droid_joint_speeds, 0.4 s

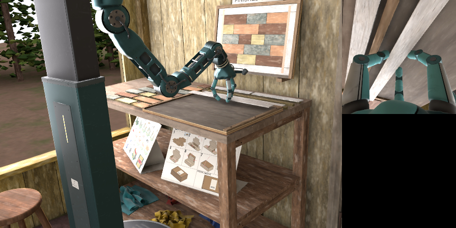R joints 19 29 95 9 -85 169, 559 -146 38, 0 0 -100, -100 9 0, 46, tips 0 -33 152, 26 15 152, -27 15 152. Torso joints 597. Base. Camera -708 -1062 452, 67 68 -29, 69 -72 -8

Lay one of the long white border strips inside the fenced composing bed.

[0.00, -0.04, -0.02, 0.01, 0.09, -0.01, 0.78, 0.000, 0.000, 0.000, 0.000, 0.000, 0.000, -0.003, 0.000, 0.000, 0.000, 0.000, 0.000, 0.000]
